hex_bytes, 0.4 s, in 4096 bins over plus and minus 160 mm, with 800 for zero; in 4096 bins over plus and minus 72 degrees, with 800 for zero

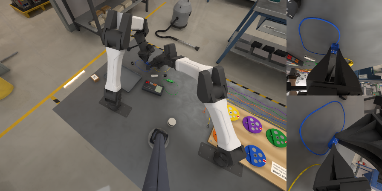R 43 611 590, -51 59 62, -37 -81 46, 0. L 17 610 609, 42 86 -29, 56 0 83, 15. Camera 626, 0 88 47, 100 0 0

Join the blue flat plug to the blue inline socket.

7FF8037FD8057FF801FFF7FF800800800800800A74
